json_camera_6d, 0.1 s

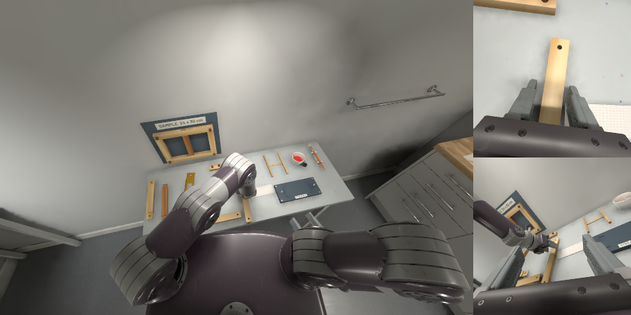R 268 254 722, -43 -68 59, 84 -5 55, 94. L 33 163 1001, -8 7 99, 99 -10 8, 48. Base. Camera 938, 0 -59 -80
{"right": {"position": [0.268, 0.254, 0.722], "rotation": [0.343, -0.729, -0.592, 0.837, -0.049, 0.545], "gripper": 0.094}, "left": {"position": [0.033, 0.163, 1.001], "rotation": [-0.104, -0.993, 0.058, 0.991, -0.099, 0.085], "gripper": 0.048}, "base": [0.000, 0.000, 0.000]}

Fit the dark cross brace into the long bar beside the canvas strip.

{"right": {"position": [0.268, 0.254, 0.722], "rotation": [0.342, -0.729, -0.593, 0.837, -0.050, 0.544], "gripper": 0.094}, "left": {"position": [0.024, 0.143, 0.976], "rotation": [-0.108, -0.991, 0.080, 0.991, -0.100, 0.090], "gripper": 0.048}, "base": [0.000, 0.000, 0.000]}
